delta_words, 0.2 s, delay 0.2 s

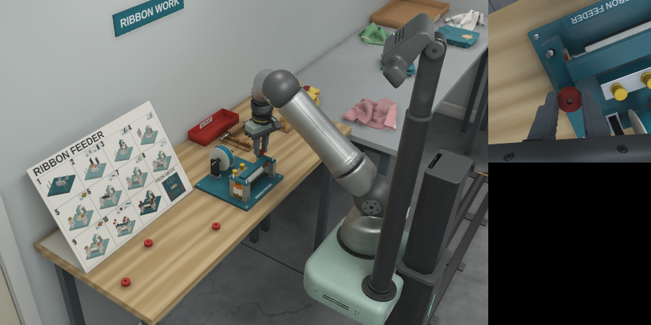R 70 1064 1567, 0 100 0, -79 0 -62, 23. Base. Camera 1174, 1 58 81, 100 -1 0

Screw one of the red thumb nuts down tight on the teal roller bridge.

R down 1 cw 23 open 10 B500500500
